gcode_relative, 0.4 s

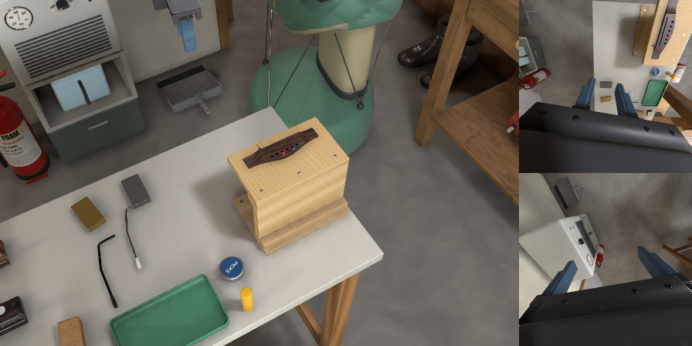R 768 2 1138, 0 0 -100, 0 100 0, 110. L 593 687 1211, 0 0 -100, 5 100 0, 36. Camera 726 1457 1867, -18 -55 -81, -93 36 -3

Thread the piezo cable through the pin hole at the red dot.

T1 G91 G1 X-0.4 Y-0.2 Z0.3
T2 G91 G1 X-79.6 Y-15.4 Z-44.1 A0.2 B-0.2 C-11.0 S19.7
